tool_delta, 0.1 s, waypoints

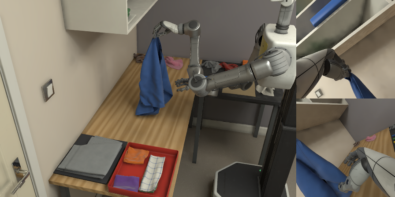R 199 979 1736, -97 26 0, -1 -7 100, 64, tips 12 11 134, 25 91 135, 6 91 135, -12 92 132. L 48 623 1717, -69 71 17, 68 71 -18, 0, tips 18 -46 135, 27 -56 136, 8 -54 135, -11 -51 132. Base. Camera 1195, 0 53 85, 100 0 0

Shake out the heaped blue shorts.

R513496507501500499486t500508500i500496500m500498500r500499500 L500499499499501500500t506455472i491527486m498513493r500499500 B500499500
